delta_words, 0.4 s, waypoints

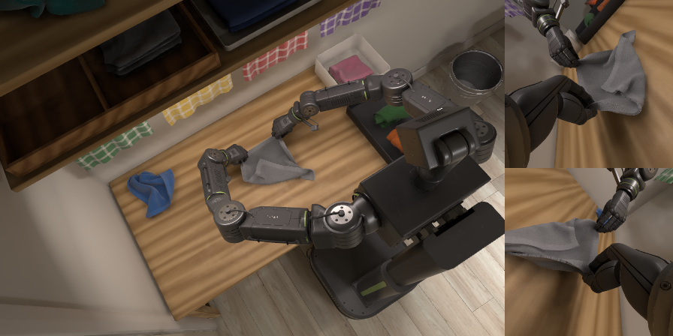R -20 1401 680, -8 99 6, -93 -6 -37, 0, tips 14 40 100, 13 54 106, 3 50 105, -11 45 102, -23 46 92. L -180 1401 580, 0 100 10, -78 6 -62, 2, tips 14 -35 103, 17 -50 105, 4 -50 106, -10 -45 103, -23 -45 92. Base. Camera 2288, -9 93 36, 100 10 0

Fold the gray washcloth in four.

R right 30 up 60 away 20 tipaway 9 ccw 1 tipleft 2t503519489i503479491m501492495r500500500l500500500 L right 30 up 60 away 20 tipaway 7 cw 1 tipleft 6 close 2t500490496i500508497m500505498r500500500l500500500 B500500500
